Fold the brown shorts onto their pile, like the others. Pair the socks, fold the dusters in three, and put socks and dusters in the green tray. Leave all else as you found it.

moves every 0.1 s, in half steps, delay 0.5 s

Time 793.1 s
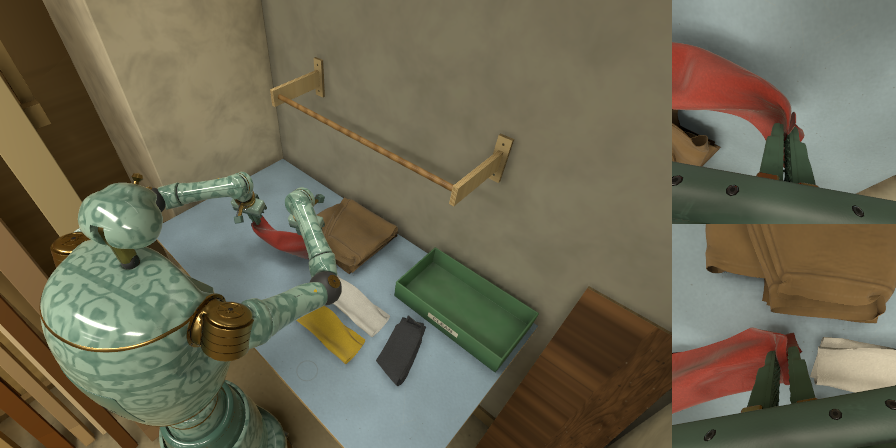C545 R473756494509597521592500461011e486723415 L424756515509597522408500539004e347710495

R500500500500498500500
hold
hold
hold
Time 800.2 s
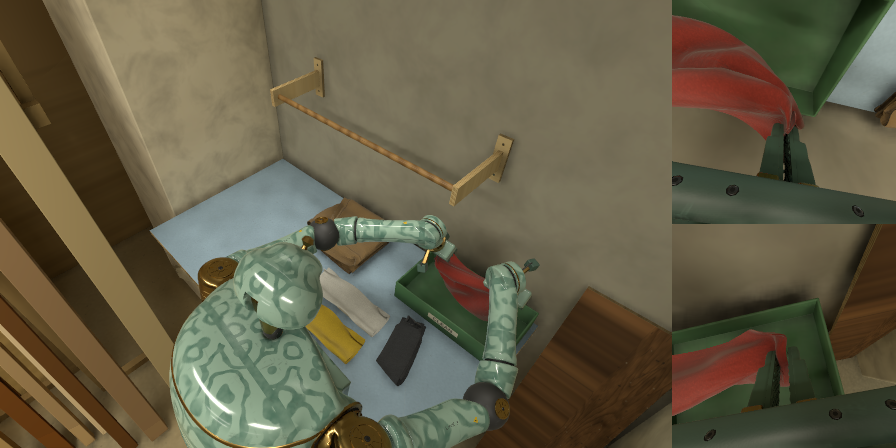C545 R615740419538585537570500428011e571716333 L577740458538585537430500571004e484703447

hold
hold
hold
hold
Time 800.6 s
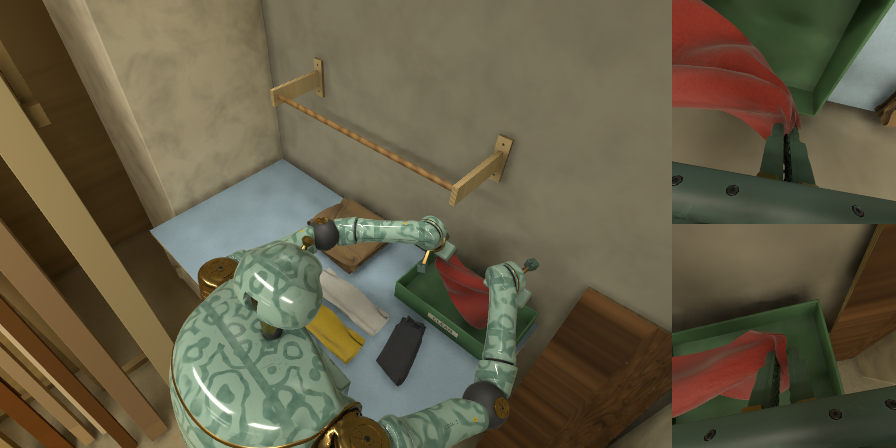C545 R615740420538585537570500428011e570716334 L577740458538585537430500571004e484703447

hold
hold
hold
hold
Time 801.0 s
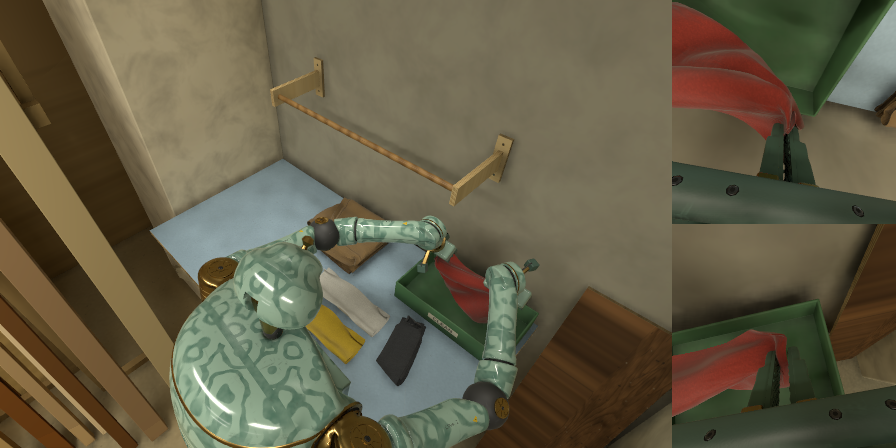C545 R615741419538585537570500428011e570716334 L577740458538585537430500571004e484703447

hold
R495506497498500504500 L496506498497500502500
R492514493495500507500 L492514493494500505500
R490524490492500509500 L490524490492500509500
R488528489490500510500 L488528489490500510500
R488532489489500512500 L488532489489500512500
R488532489489500512500 L488532489489500512500
R488532492489500512500 L490532490489500512500
R491532492489500512500 L490532490489500512500
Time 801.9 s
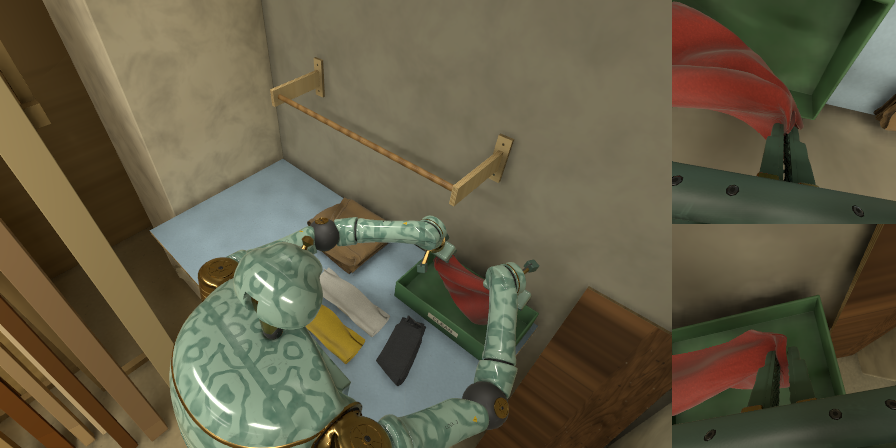C545 R614743419536587535570500428011e570716334 L576743458536587535430500571004e485704447

R492532493492500509500 L491532492492500509500
R492532493494500505500 L493532495495500507500
R495532494495500504500 L496532495495500504500
R496530495497500502500 L496532495497500502500
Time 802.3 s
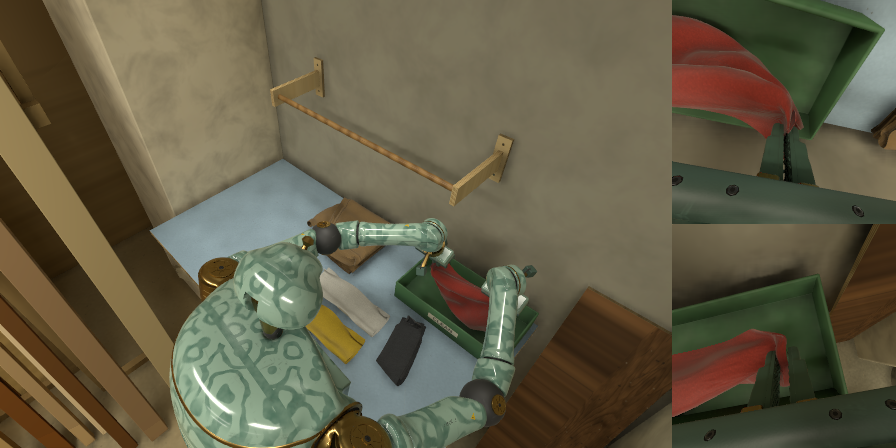C545 R612750416528592528570500428011e569717336 L574750455528592528430500571004e486706444

R498532497498500504500 L496532498497500502500
R499532498 L497532500
R499532498 L499532498
R497532500 L499532498
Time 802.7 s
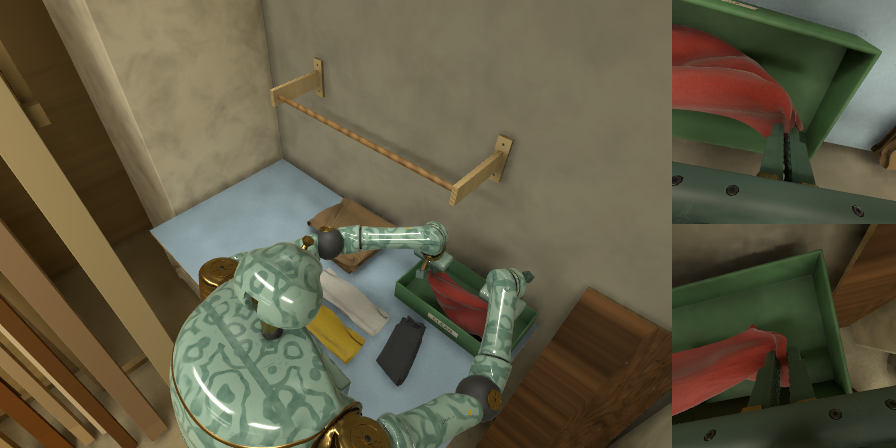C545 R610756415523595522570500428011e568717338 L572756454523595523430500572004e487707442

R497532500500500500500 L499532498
R499532498 L499532498498500501500
R499532498 L499532498
R502532499 L498530501
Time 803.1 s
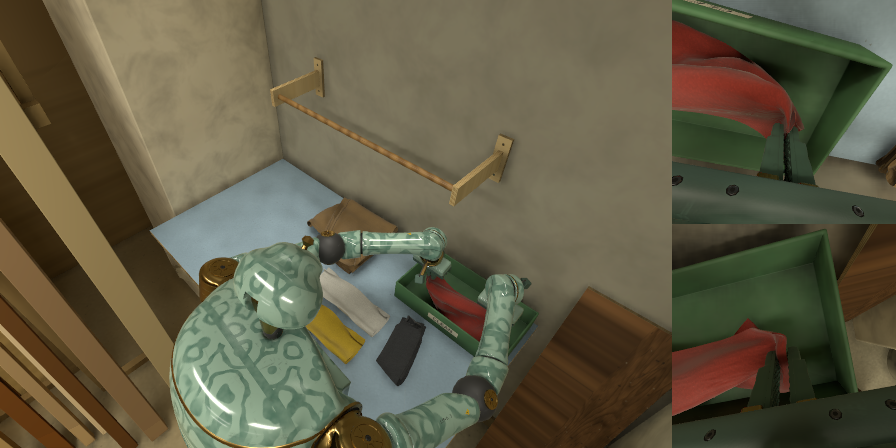C545 R610763415521596521570500428011e567719339 L572763454521596520430500571004e488710440

R499532498498500501500 L499532498
R497532500 L499532498
R499532498 L497532500
R499532498 L500530500500500500500
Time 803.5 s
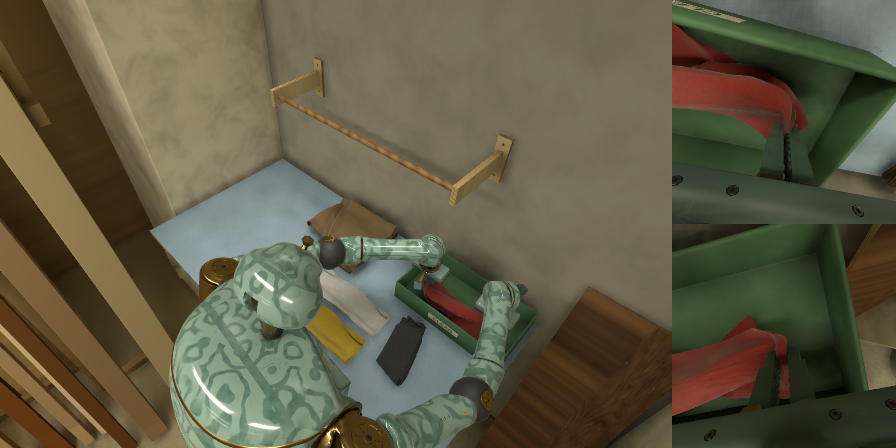C545 R610771415520596520570501428011e565723339 L572771454520596520430500571004e489714438

R500524500 L500526500
R500516500 L499518498
R500508500 L497510500
hold
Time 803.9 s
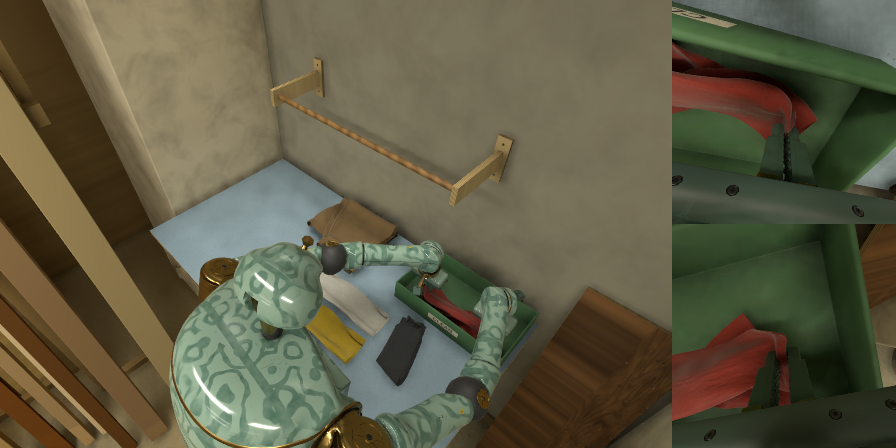C545 R610778415520596520570501428011e564724340 L572777454520596520430500571004e489716436

L500498500
R499498498
hold
hold
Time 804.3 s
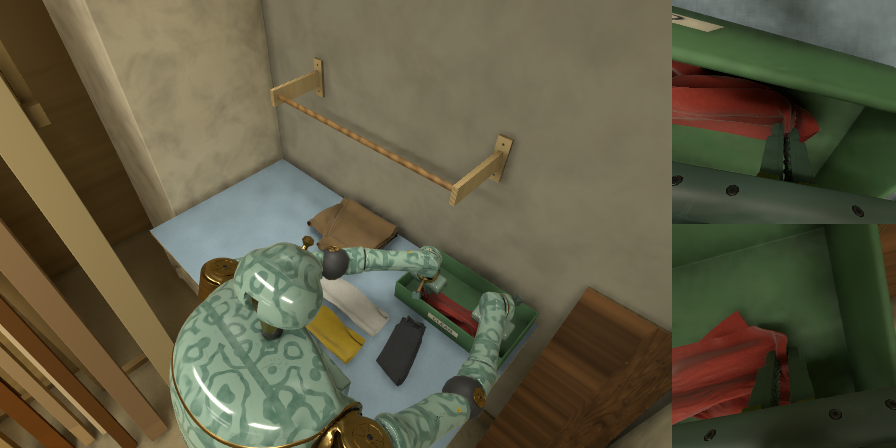C545 R610783415520596520570501428011e562725341 L572783454520596519430500571004e490717433

R500484500 L500484500
R500466500 L500466500
R500448500502500499500 L500448500502500499500
R500438500 L497440500e489476532
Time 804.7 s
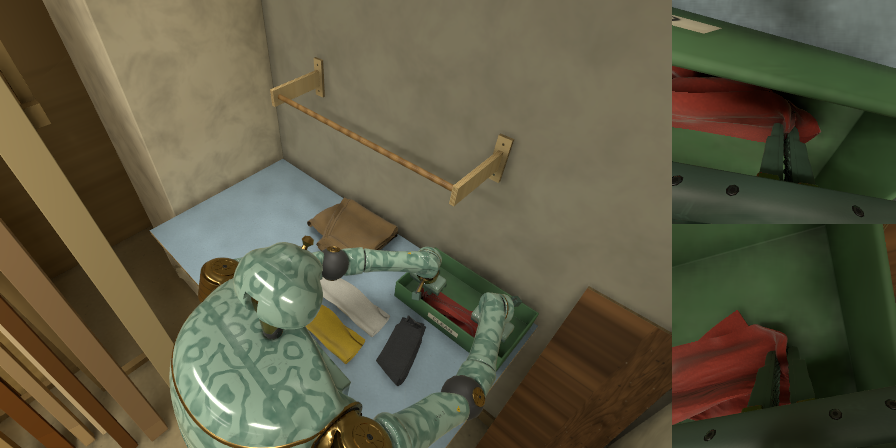C545 R610784415520596520570501428011e562725341 L572784454520596520430500571004e490717432

R500432500502500499500 L499434498502500499500
R497434500502500496500 L500432500503500498500
R499434498503500495500 L500432500505500496500
R500432500506500495500 L499434498506500495500
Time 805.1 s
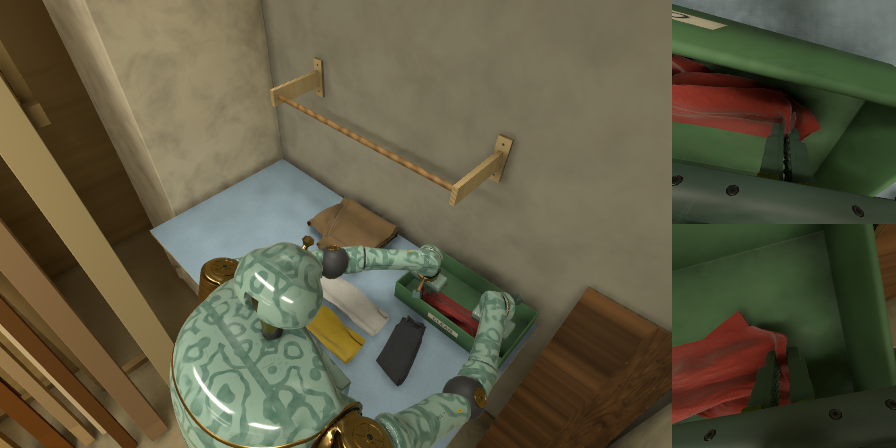C545 R610780415520596520570501428011e563724341 L572780454520596520430500571004e490716434

R499430498508500494500 L497430500508500491500
R495430497510500490500 L496428495510500490500
R491430495511500488500 L492430493511500488500
R490432490511500488500 L490434490511500488500
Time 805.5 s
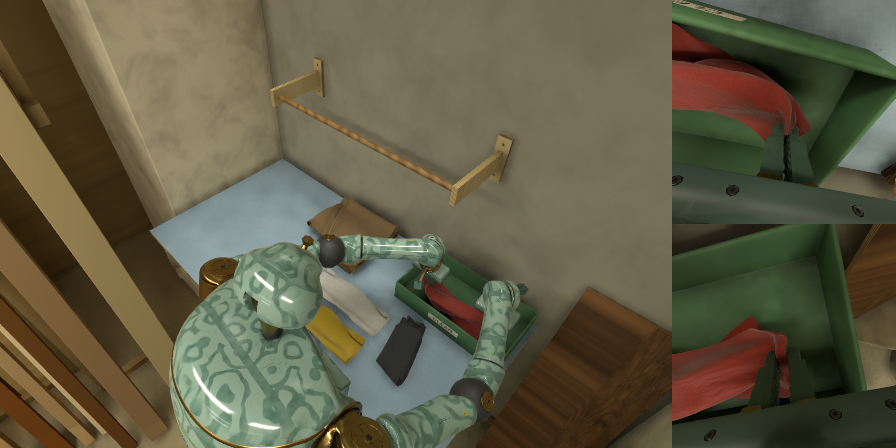C545 R610767415522595521570500428011e566722338 L572767454522595521430500571004e487711440

R486440488508502491500 L486442488508502491500
R480448488505502493500 L482448487505502493500
R466454486503502498500 L469452487503502498500
R452456482 L458456485500502500500
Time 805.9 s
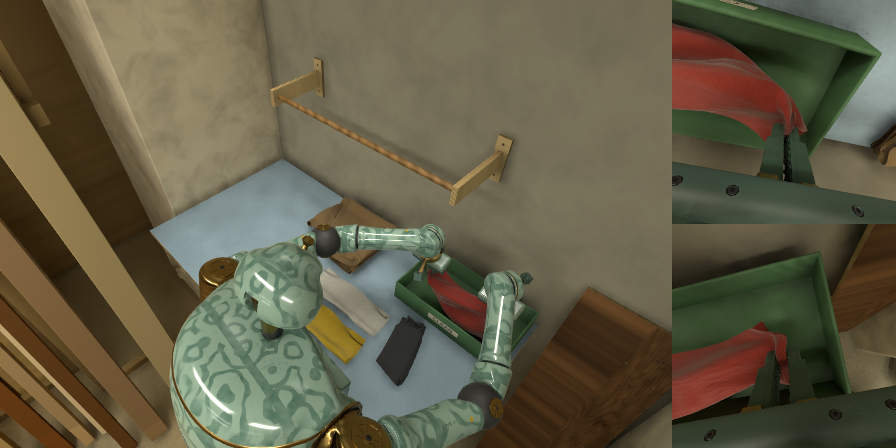C545 R610753414527593527570500429011e569719334 L572752453527592527430500571004e484707446

R443462479500502500500 L449462484498504501500
R437468479498504501500 L443468484e463478534
R438476480498504504500 L443476484498504504500
R438484480497504505500 L446482484497504505500
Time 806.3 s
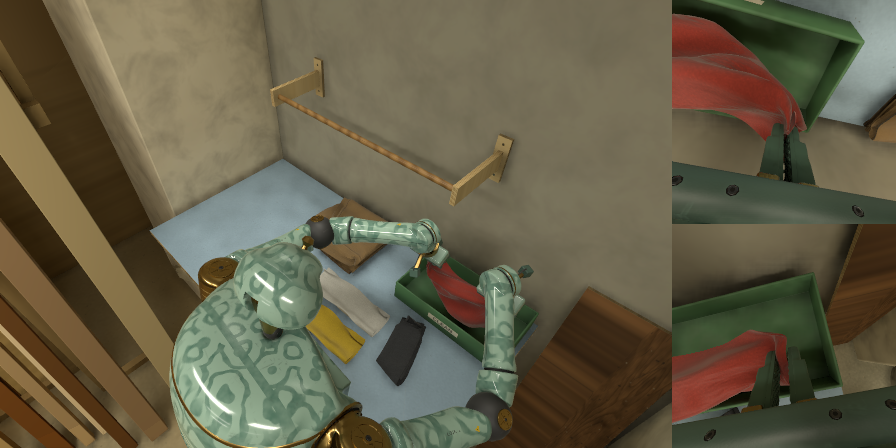C545 R606740412534588532569500428011e571718329 L569740451534588532431500572004e481704451

R438488480493504508500 L446488484495504507500
R437490481493504508500 L443490484493504508500
R434490481493504508500 L441492483493504508500
R434494481493506508500 L442494485493504508500
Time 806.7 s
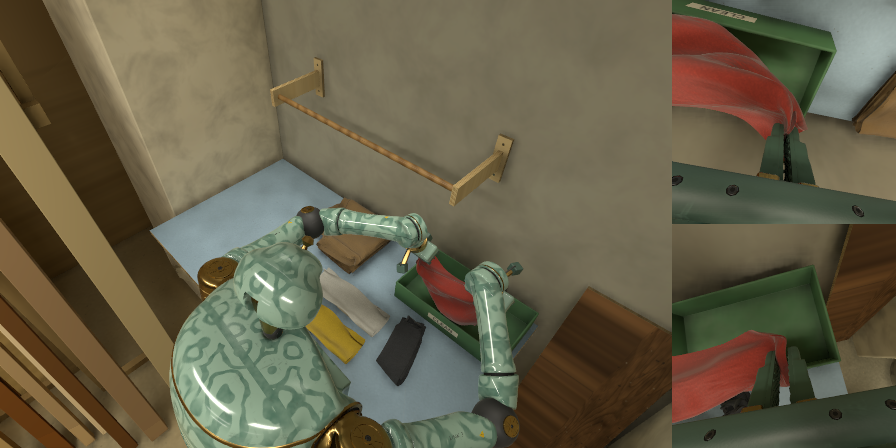C545 R594731407535588532568500426011e574716324 L557731447535588532432500574004e472699459

R445496485493504508500 L452496487493504508500
R458500490495502507500 L464500493
R479500493 L482500497
R492500496 L493500498
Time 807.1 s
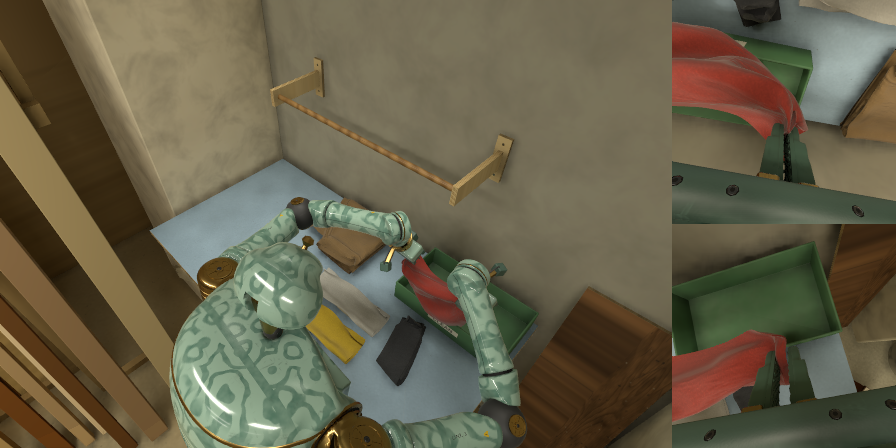C545 R583729403533590529566500425011e575712323 L547728444533590528435500576004e467696463

hold
L500500500498500501500
hold
hold
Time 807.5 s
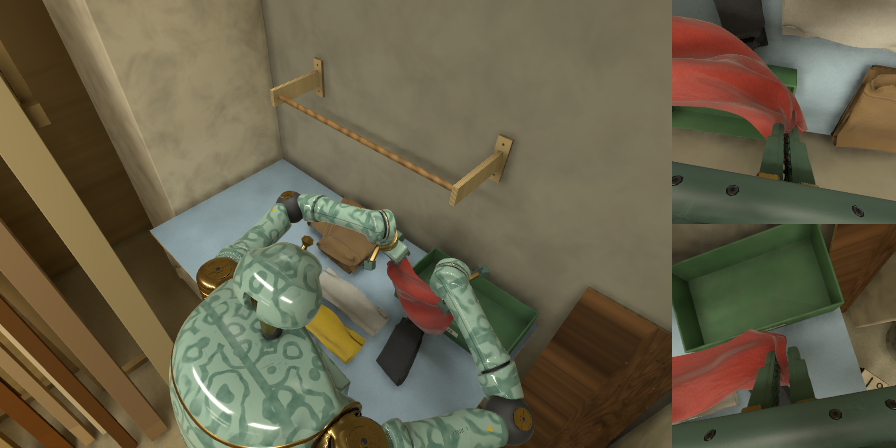C545 R571728400530592524564500423011e577705323 L536728442530592524436500577004e460694467

hold
hold
hold
hold
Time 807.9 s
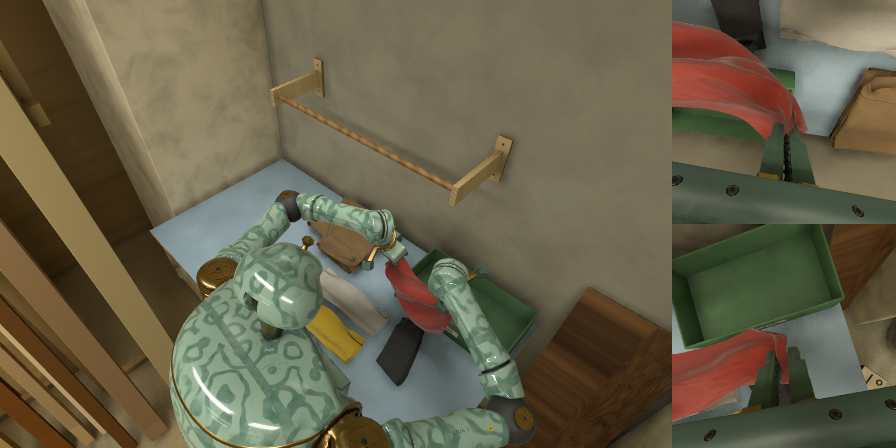C545 R570728400529593524564500423011e577705323 L536728442529593524436500577004e460694467

hold
hold
hold
hold
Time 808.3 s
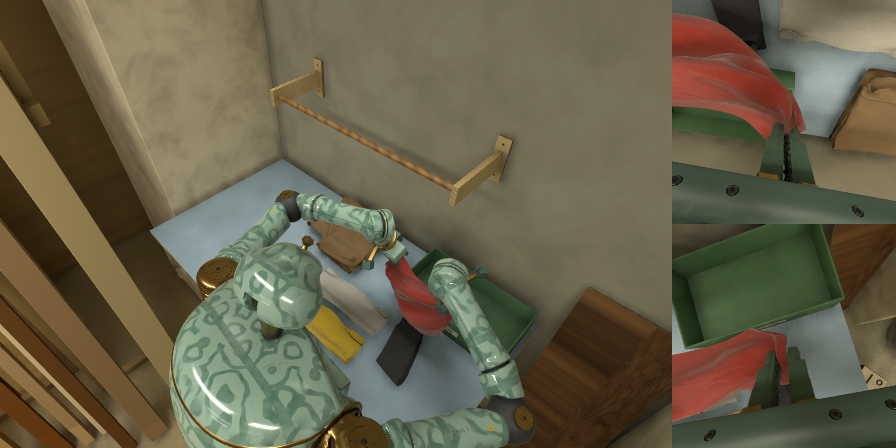C545 R570728400529593524564500423011e577705323 L536728442529593524436500577004e460694467

hold
hold
hold
hold
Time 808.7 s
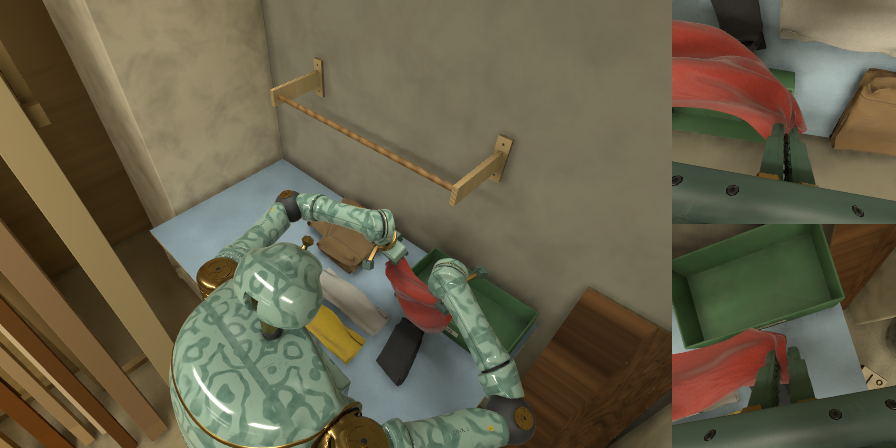C545 R570728400529593524564500423011e577705323 L536728442529593524436500577004e460694467

hold
hold
hold
hold
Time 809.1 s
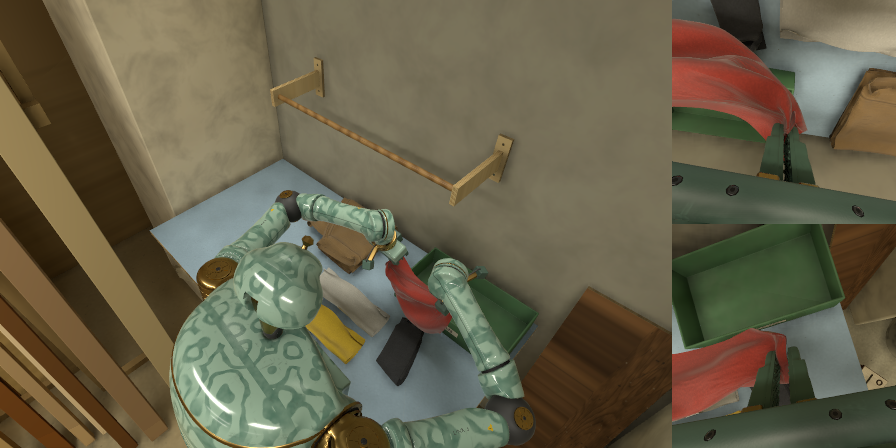C545 R570728400529593524564500423011e577705323 L536728442529593524436500577004e460694467

B500502501
B498507505
R498498501 B497514510
B495522515
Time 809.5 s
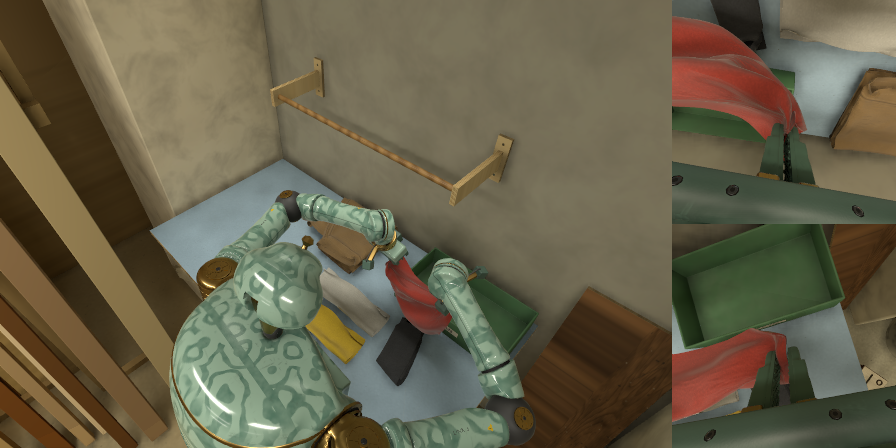C545 R570728400529593524564500423011e577705323 L536728442529593524436500577004e460694467

B493529519
B492534523
B490540527
B489544530
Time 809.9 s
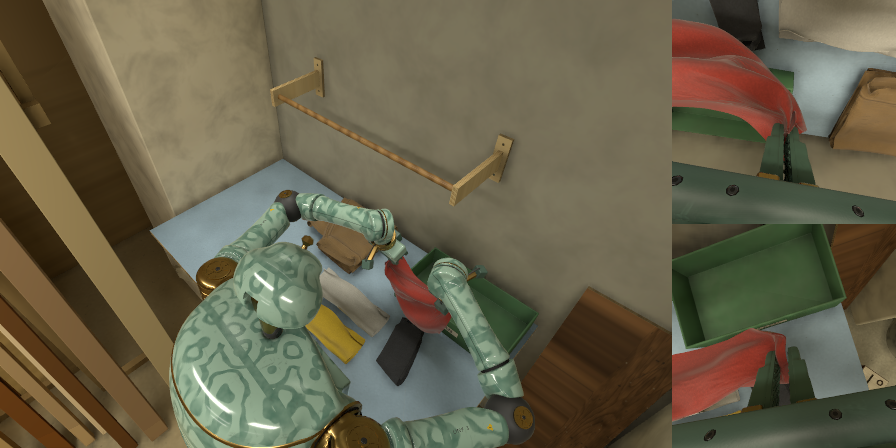C545 R570728401529593524564500423011e576705325 L535728443529593524436500577004e459694468

B488548533
B487551535
B486554536
B486554537
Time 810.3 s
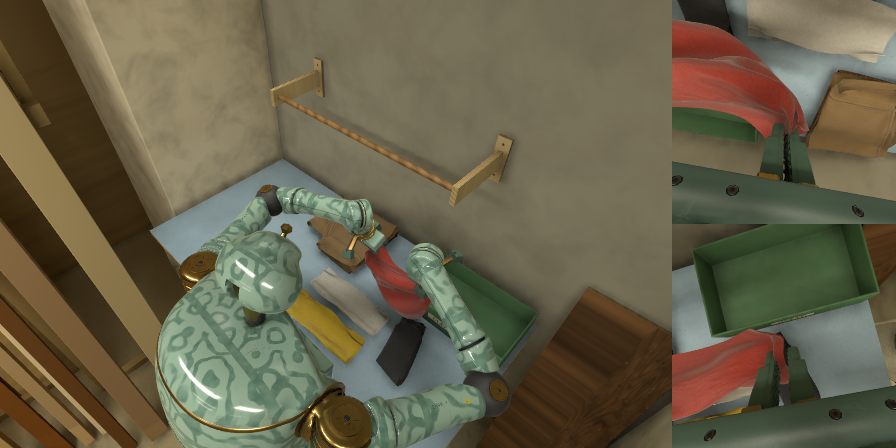C545 R556728414528593526568500427011e567705338 L520728454527593525432500573004e442694475

B487554537
B487553536
B487551535
B488548533
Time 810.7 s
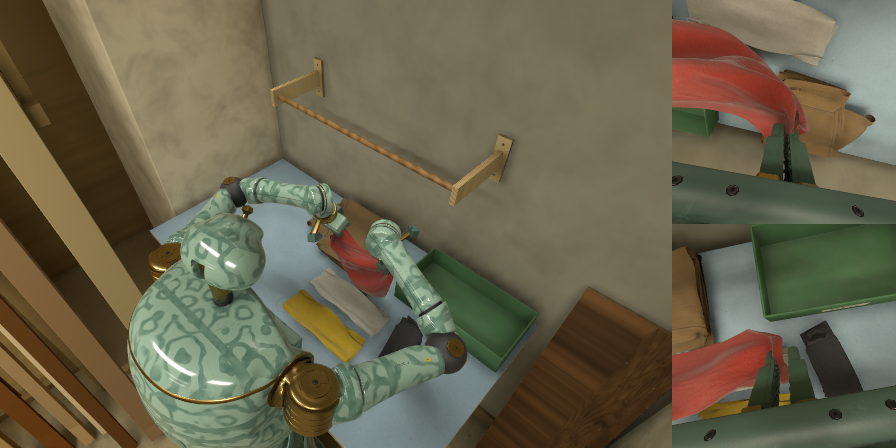C545 R532728436525593528575500434011e550705362 L491728472525593528425500566004e413694485

B489544530
B490539527
B492534523
B494528519
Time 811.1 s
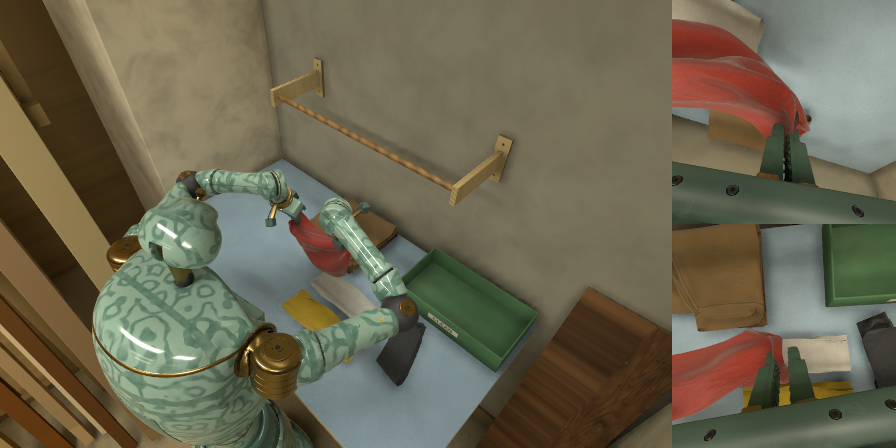C545 R498728460521593531582500443011e522705391 L453728492521593531418500557004e369694495

B495521514
B497514510
B499507505
hold
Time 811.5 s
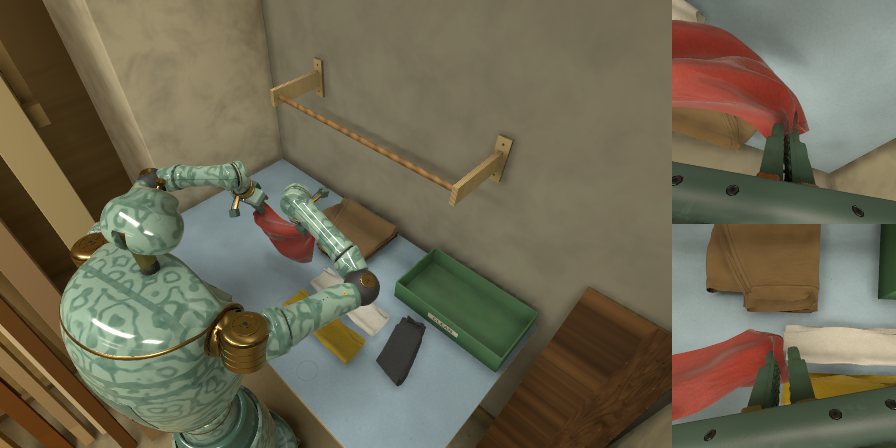C545 R474728473519593532586500450011e507705404 L427728501519593532414500550004e348694498

hold
hold
hold
hold
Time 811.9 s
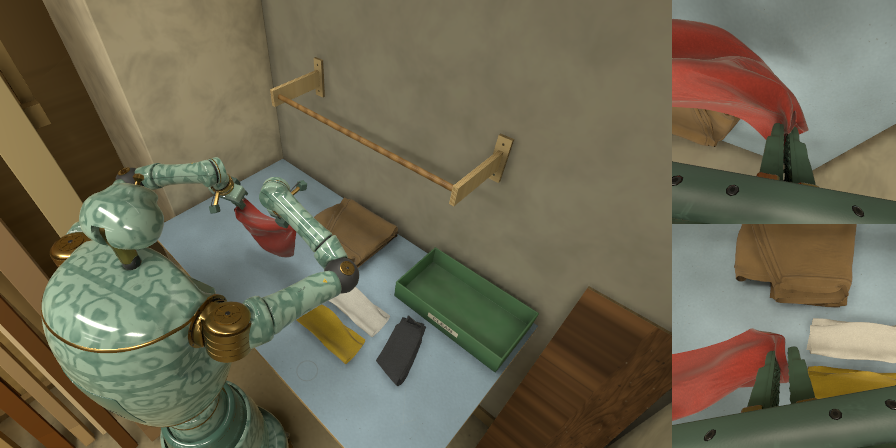C545 R460728480518593533589500454011e496705412 L412728506518593533411500546004e333694499

hold
hold
hold
hold
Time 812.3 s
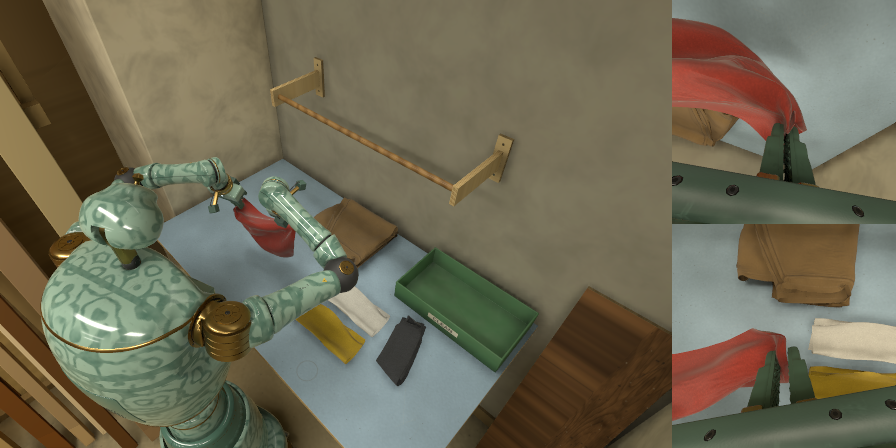C545 R460728480517593533589500454011e496705413 L412728506517593533411500546004e332694499

hold
hold
hold
R485504491498500501500 L485504491498500501500
